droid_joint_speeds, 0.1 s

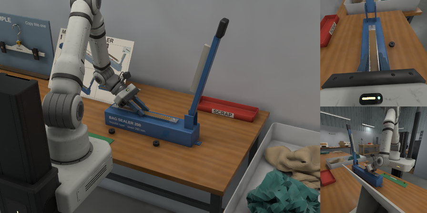R joints -15 42 123 -65 61 -17, 467 -75 887, -3 -82 -57, -100 3 1, 27. Torso joints 521. Base. Camera -928 -828 1803, 78 38 -49, 43 -90 -1

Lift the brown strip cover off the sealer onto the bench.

[0.00, -0.08, 0.02, 0.03, 0.03, -0.07, 0.84, 0.001, 0.000, 0.000, 0.00]
